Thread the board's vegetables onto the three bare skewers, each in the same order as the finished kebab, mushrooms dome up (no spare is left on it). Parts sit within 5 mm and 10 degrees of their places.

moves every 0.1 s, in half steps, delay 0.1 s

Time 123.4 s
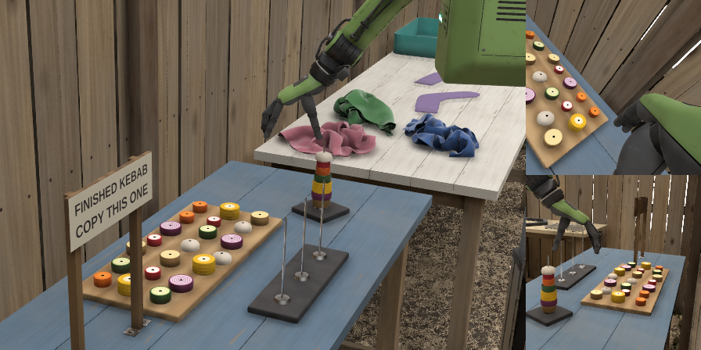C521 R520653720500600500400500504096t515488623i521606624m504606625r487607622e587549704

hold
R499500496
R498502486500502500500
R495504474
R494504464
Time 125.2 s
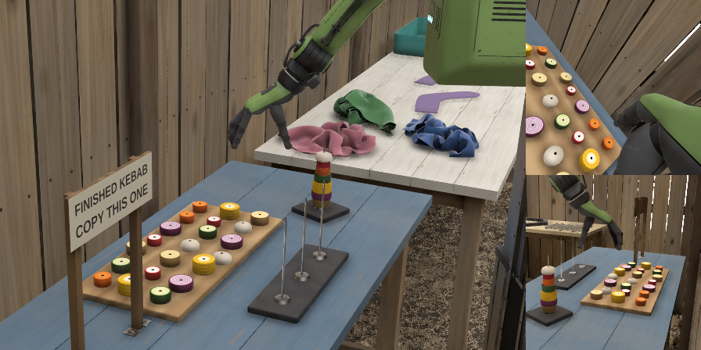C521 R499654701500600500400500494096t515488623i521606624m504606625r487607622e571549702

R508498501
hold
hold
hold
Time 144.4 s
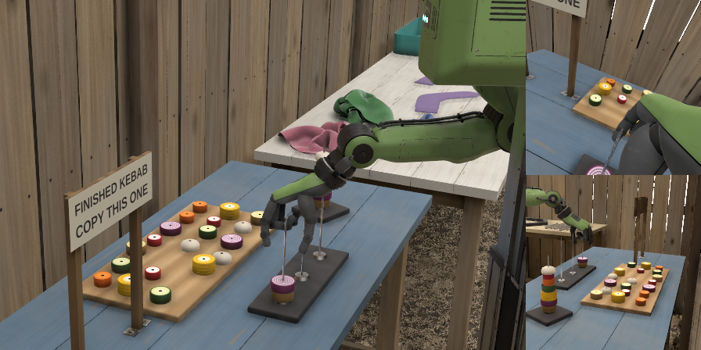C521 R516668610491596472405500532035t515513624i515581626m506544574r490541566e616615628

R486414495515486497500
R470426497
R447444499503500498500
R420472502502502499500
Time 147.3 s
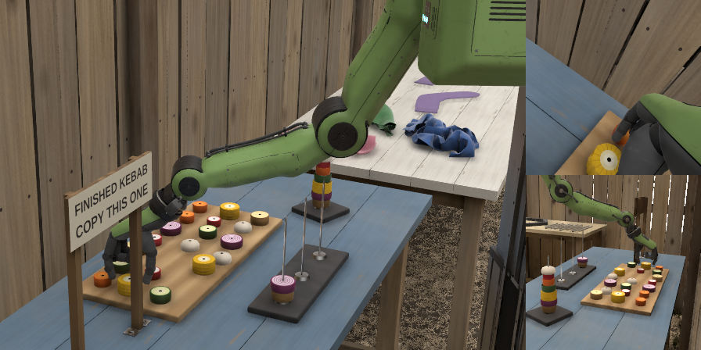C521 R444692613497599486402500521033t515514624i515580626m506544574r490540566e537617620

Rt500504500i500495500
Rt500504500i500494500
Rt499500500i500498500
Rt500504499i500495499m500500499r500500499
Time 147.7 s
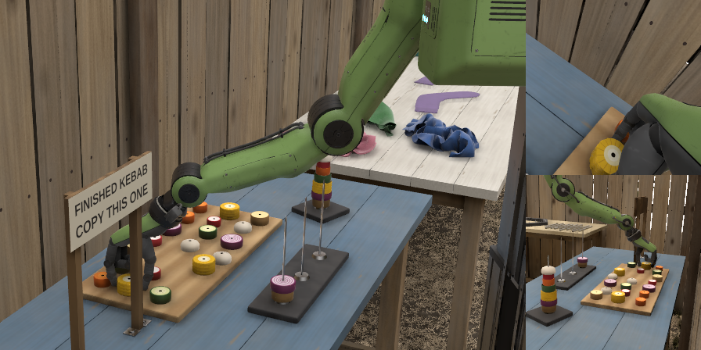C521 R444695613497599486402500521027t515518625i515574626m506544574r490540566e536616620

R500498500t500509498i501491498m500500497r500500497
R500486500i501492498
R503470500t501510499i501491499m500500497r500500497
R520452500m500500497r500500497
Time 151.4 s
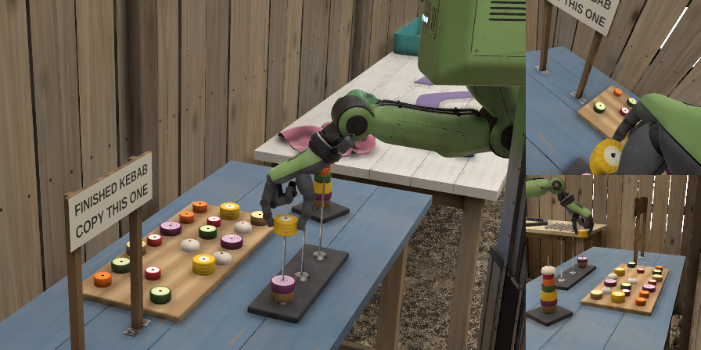C521 R515661610497598483402500518025t515519624i515572625m507545562r490543556e613617626

R504554505479524505500
R504558505480522507500
R502562503485516506500
R501566502
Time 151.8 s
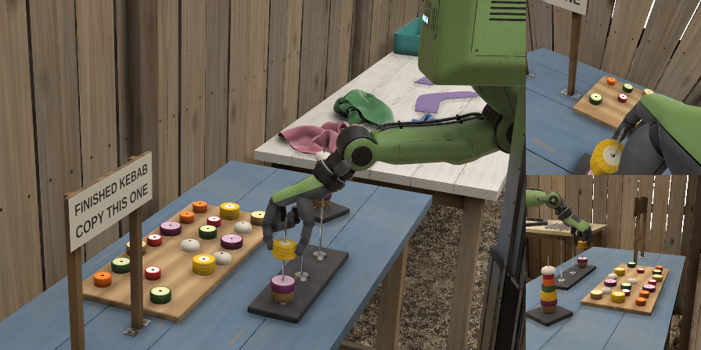C521 R515674610489595470406500535025t515519624i515572625m507545562r490543556e616615628

R498556501t500505499i500496499
R498536501t500499500i500499500
R500518500t500498500i500501500
Rt500497500i500503500
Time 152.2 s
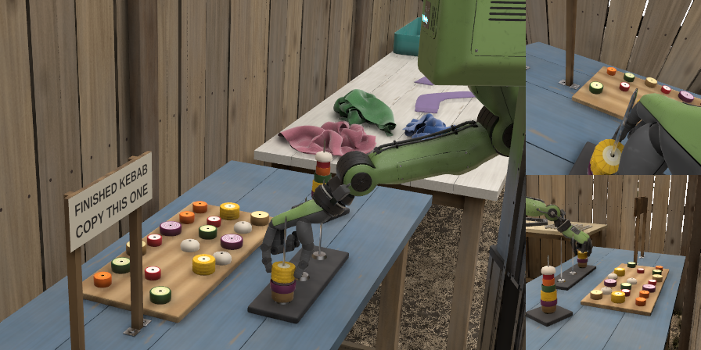C521 R515684610488594468407500536027t515517624i515573625m507545562r490543556e614616627

Rt500497500i500504500
Rt500495500i500506500m500499503r500499502
Rt500497500m500499507r500499505
Rm500499509r500497506
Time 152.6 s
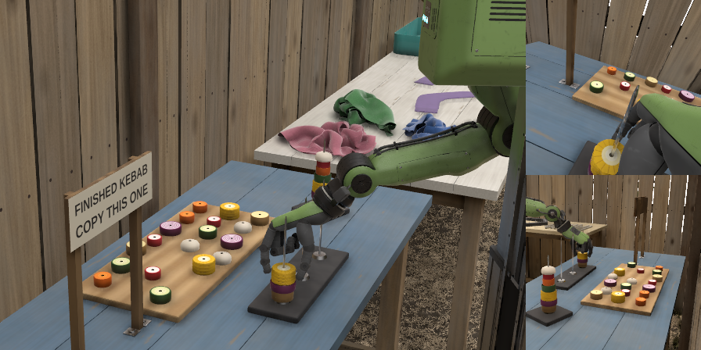C521 R515684610488594468407500536033t515513624i515578625m507544564r490542557e614617627

R500488500r500498506
R500470500i500501500m500500505r500499505
R500446500502498499500
R499430498506494498500t500503500i500498500
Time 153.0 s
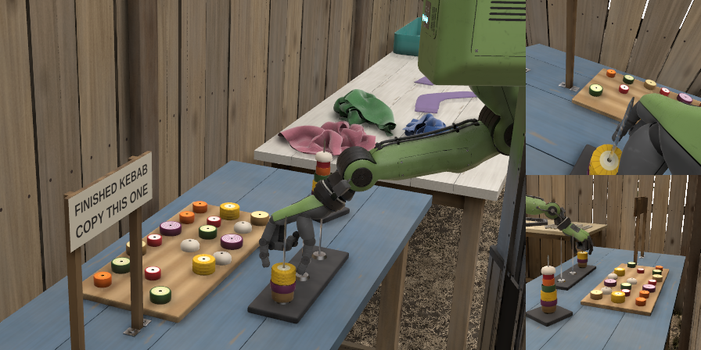C521 R515680610488594468407500536035t515512624i515580625m507543573r490540565e615616627

R498430497512488496500t500504500i500496500
R498438497518480494500t500502500i500498500r500500501
R498444494521476495500t500503500i500497500
R497446492521474495500t500501500i500500501
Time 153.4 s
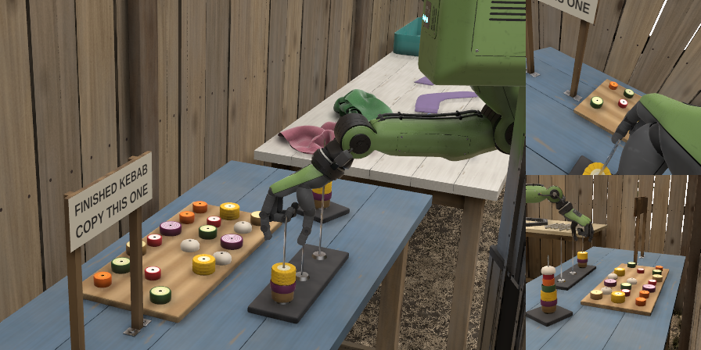C521 R515665611494597477403500525030t515515624i515577625m507543574r490540566e615616628

R491436494515482497500i500501500
R480426497506494498500i500501500
R455442496500502500500
R428470493
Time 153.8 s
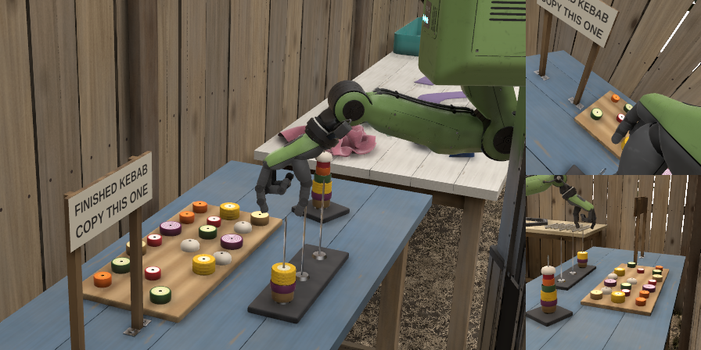C521 R512651610498599486401500516029t515516624i515578626m507543574r490540566e610618627

R408504493497504500500
R401530494497506500500
R404546494496506501500
R406556494497506502500
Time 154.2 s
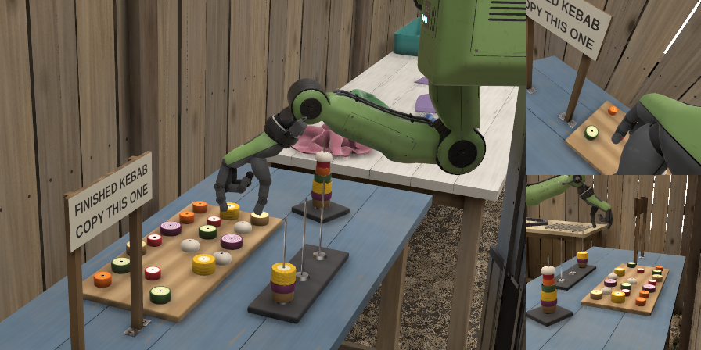C521 R492654608497599484402501519029t515516624i515578626m507543574r490540566e591625624

R412562495497504502500
R415568496497504502500
R418574496497504502500
R420578497497504502500
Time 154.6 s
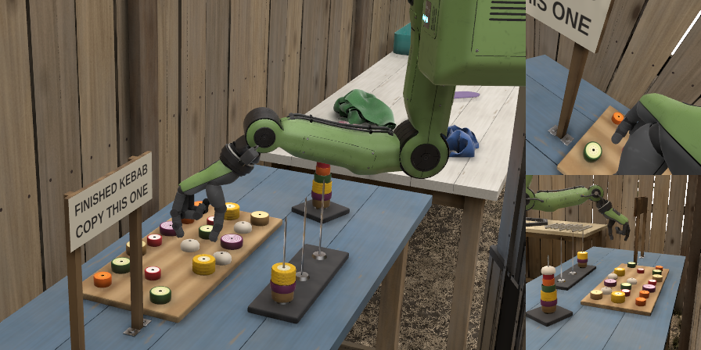C521 R473668607496598481402500522029t515516624i515578626m507543574r490540566e574626621

R434574499
R448568501
R468554501
R488536501
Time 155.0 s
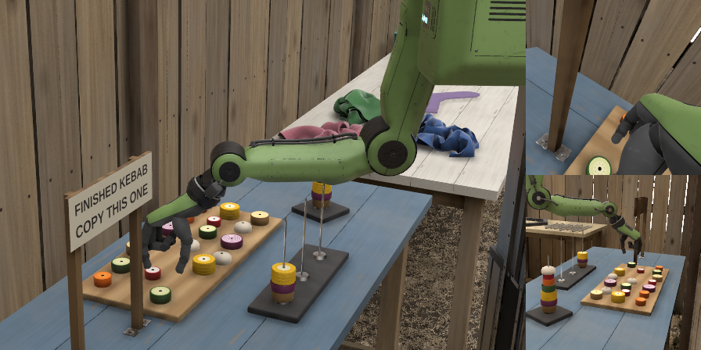C521 R460683606496598480403500523029t515516624i515578626m507544574r490540566e559625619

R498518501
hold
R501500502
hold
hold
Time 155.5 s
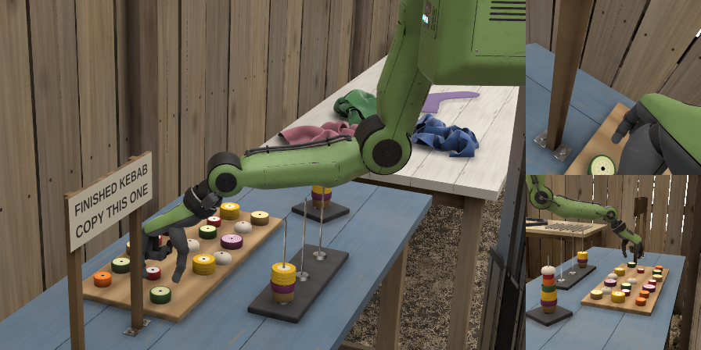C521 R459686606495598480403500523029t515516624i515578626m507544574r490540566e557624619

R500510500
R500524500
R500534500
R500540500t500503500i500497500
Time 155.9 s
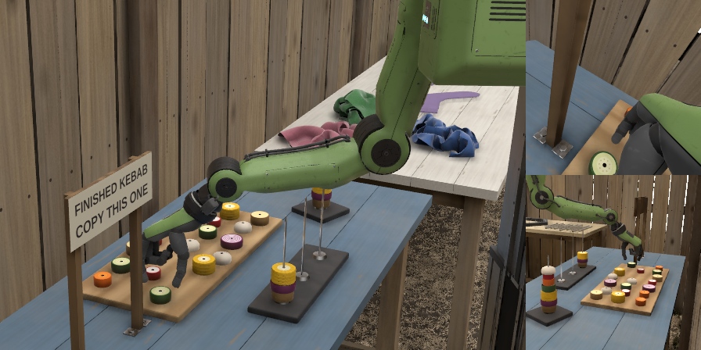C521 R459690606495598480403500523029t515516624i515578626m507544574r490540566e556624619

R500532500500500500500t500505500i500495500
R500518500t500505500i500495500
R500508500t500504500i500494500
Rt500504500i500494500
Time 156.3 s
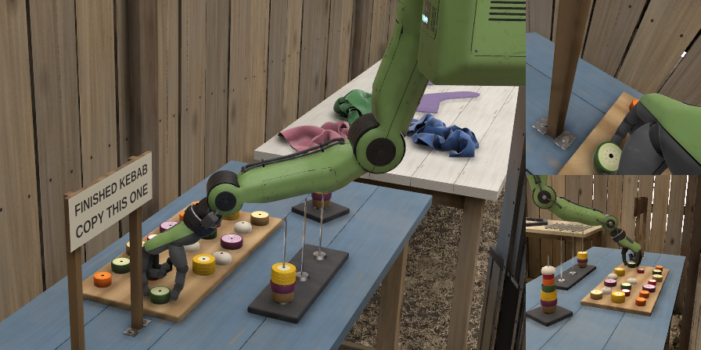C521 R459696606495598480403500523023t515521624i515573626m507543574r490540566e554624618

Rt500500499i500498500
Rt501505499i501495499m500500499r500500499
Rt501509498i501492498m500500497r500500497
R500488500
R502472499t500510498i500492498m500500497r500500497
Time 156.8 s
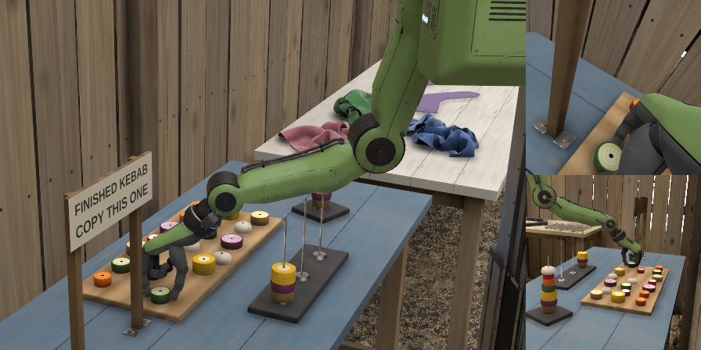C521 R459696606495598480403500523020t515522624i515570625m507544572r490540564e554624618

R510448500t500509499m500500497r500500497
R523426501m500500497r500500497
R541414502500502500500m500500497r500500497
R557416503
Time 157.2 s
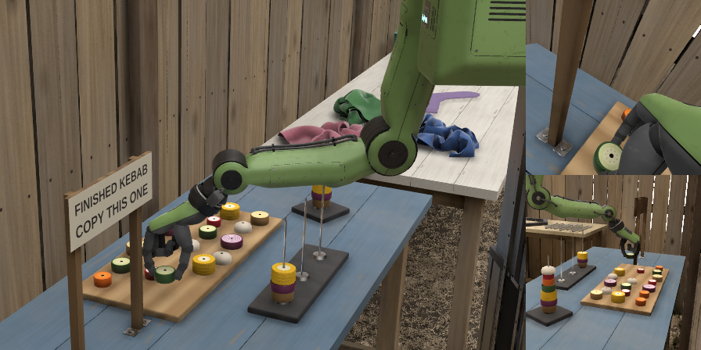C521 R462683607495598480403500523020t515522624i514570625m507544568r490540561e560625619

R570422503m500500497r500501497
R575428504
R580434503i502492498m500500497r500501498
R584440503
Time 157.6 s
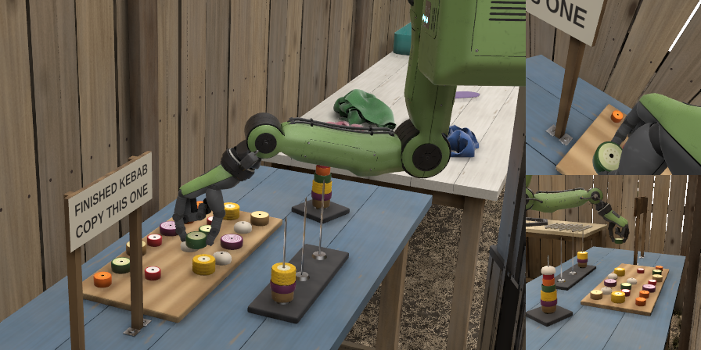C521 R477666608495598480403500524020t515522624i514570625m507544565r490541557e575626622

R590444503m500501498r500501499
R591448505
R592454504
R592462504i501492499r500501499
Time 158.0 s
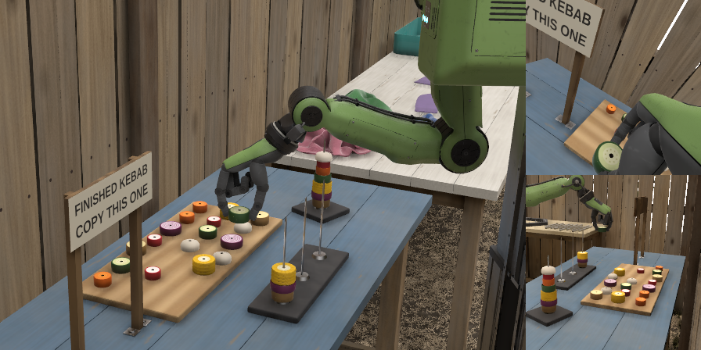C521 R497654609495598480403500524020t515522624i515570625m507545563r490542556e592624625

R585476504
R571490502
R546504501499498498500
R519514499
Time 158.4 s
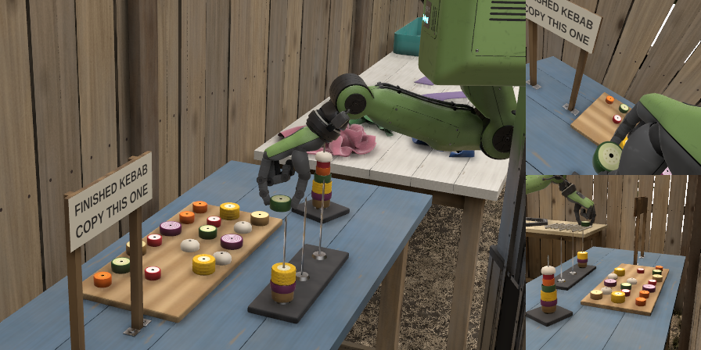C521 R514649610495598480403500524020t515523624i515570625m507545563r490543556e610618628

R504514499
hold
hold
hold
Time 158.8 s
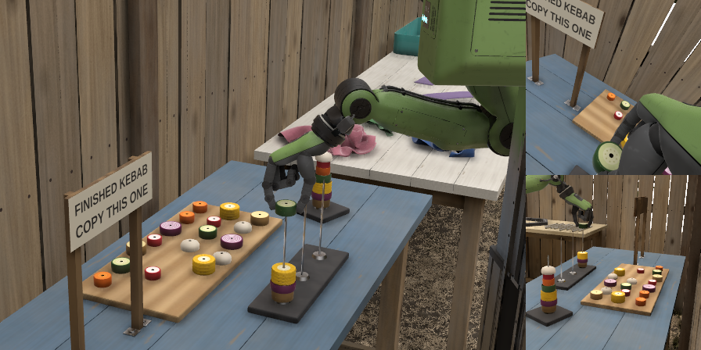C521 R515651610495598480403500523020t515523624i515570625m507545563r490543555e613617629

R502504499
R500508500
R500512500
R500512500
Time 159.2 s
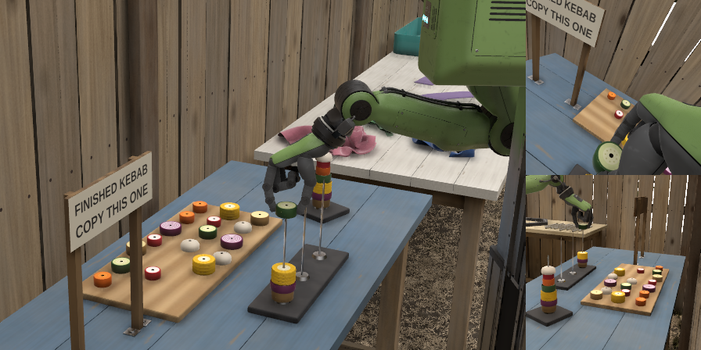C521 R515653610496598480403500523020t515523624i515570625m507545563r490543555e613617628

R500514500
R500522500
R500540500497504502500
R501556502492508503500
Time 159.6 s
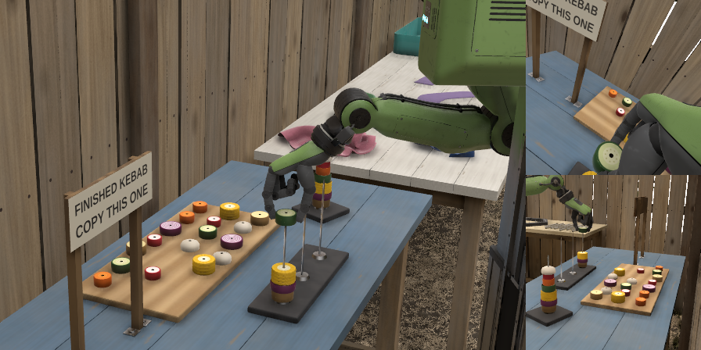C521 R515657610495598479403500523020t515523624i515570625m507545563r490543555e614616628

R501566502486516505500
R502570503482520506500
R502566503486516505500
R501556502492508503500t501506499i500494499
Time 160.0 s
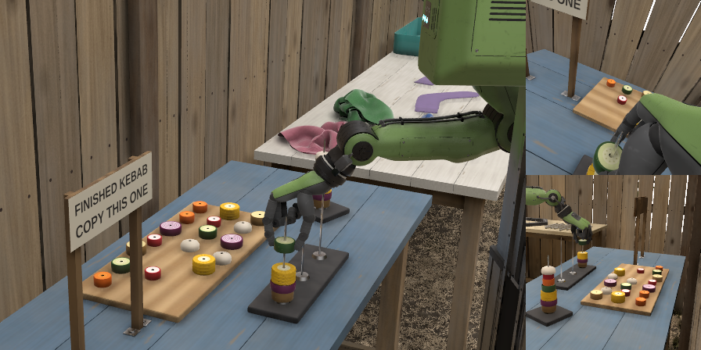C521 R516672610489595470406500534020t515523624i515570625m507545563r490543555e616615628

R498538501t500502500i500498500
R500522500t500499500i500501500
Rt500498500i500502500
R500502500t500497500i500503500
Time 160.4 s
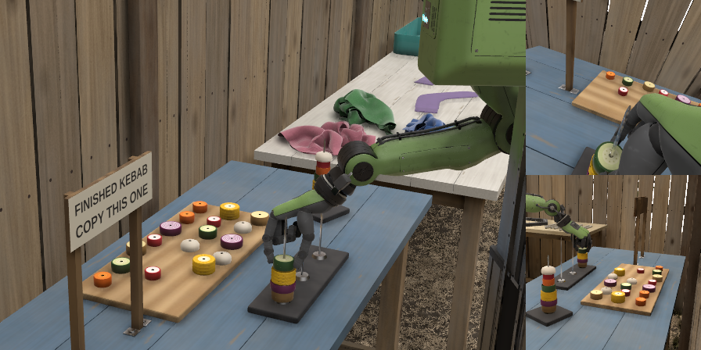C521 R516679610488594468407500536022t514521624i515572626m507545563r490543555e615616628

Rt500496500i500504500
Rt500496500i500504500m500499505r500498504
Ri500503500m500498507r500499505
R500496500t501498500m500498507r500500507
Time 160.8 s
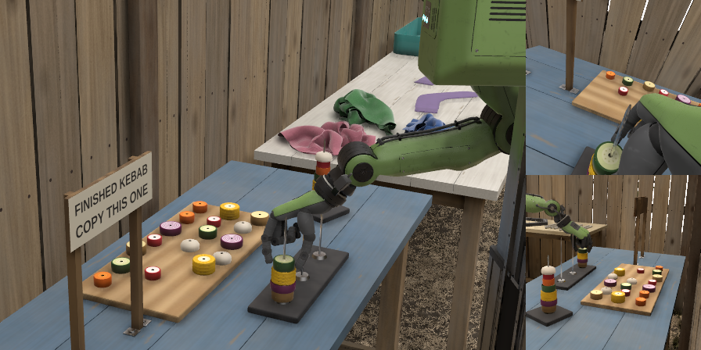C521 R516679610488594468407500536028t514517624i515576626m507544565r490542558e615616628

R500482500m499500506r500499506
R500464500502498499500m499501504r500499505
R499442498508492497500m500501503r500499503
R498424497514486495500t500502500i500498500
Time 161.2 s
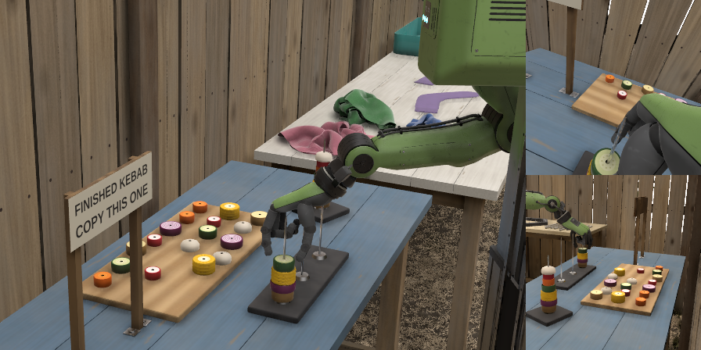C521 R516673610489594469406500535029t515516624i515577626m506543573r490541565e616615628

R498414497518482494500t500507499i500493499m500500499r500500499
R490412497516484495500t500501500i500499500m500500501r500500501
R473416500t500501500i500500499r500500501
R450426502503502500500i500502500
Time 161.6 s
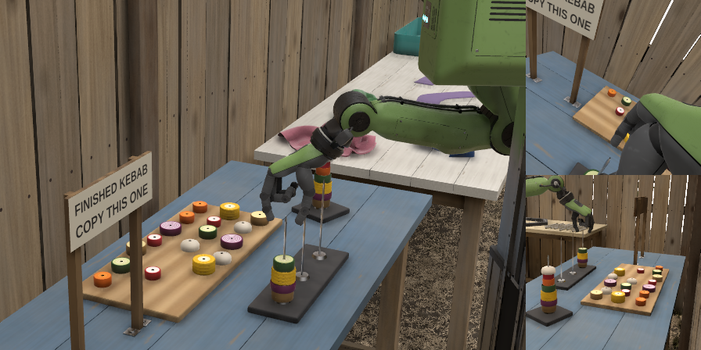C521 R514655611495598479403500524025t515519624i515574625m506543574r490541566e614616629

R425444506500508500500
R407464509502510499500
R398480510502508499500
R397492512500508500500
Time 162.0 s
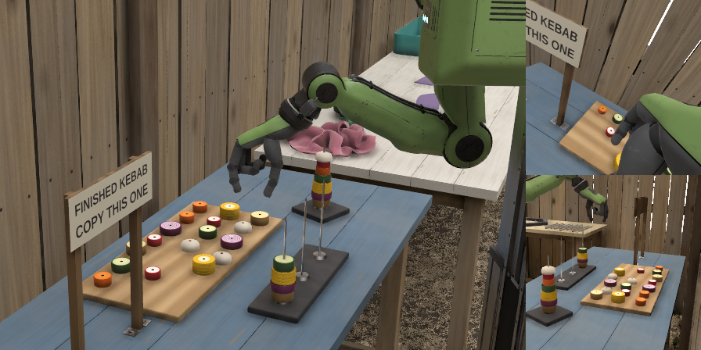C521 R497644612494598480404500529025t515519624i515575625m506543574r490541566e594623629

R398502513500508500500
R400508512501506502500
R400514512501506502500
R398520513500506500500
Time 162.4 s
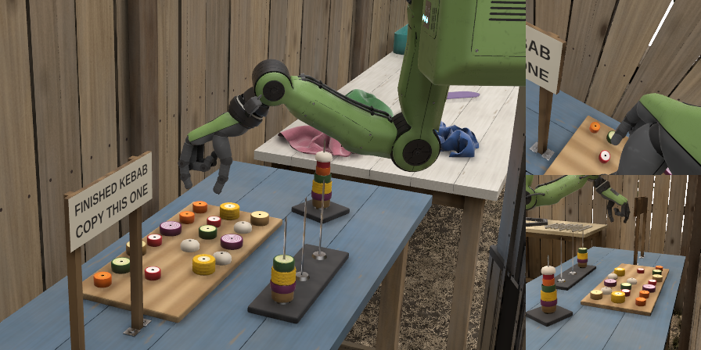C521 R475645614493598481406500534025t515519624i515575625m506543574r490541566e571625628

R401526514
R402528512501504502500
R403534514
R406538514
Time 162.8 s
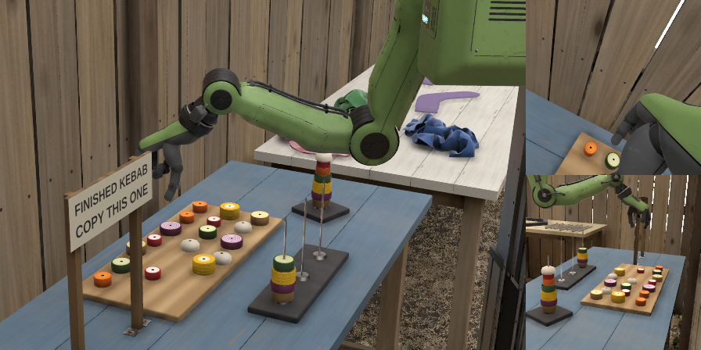C521 R453651617493598481407501537025t515519624i515575625m506543574r490541566e553623627

R410546512500502503500
R418552511
R436554510
R456550508
